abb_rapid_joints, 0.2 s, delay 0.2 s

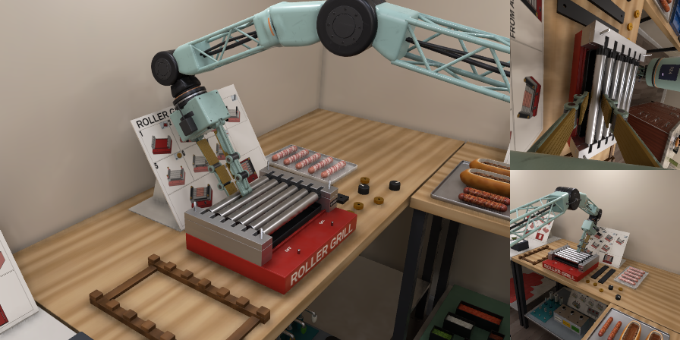R joints -8 73 40 5 102 97, 905 150 109, -59 0 -81, -81 0 59, 34. Torso joints 178. Base. Camera 195 1043 688, 54 -73 -42, -80 -60 1
MoveAbsJ [-8.0,73.3,40.3,4.8,102.0,97.4], vmax, fine, tool0;
g_MoveTo 34.0;
Set_torso [178.4];
Set_base [0.0,0.0,0.0];

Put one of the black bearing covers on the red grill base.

MoveAbsJ [-7.9,73.8,38.7,4.8,103.2,97.5], vmax, fine, tool0;
g_MoveTo 30.9;
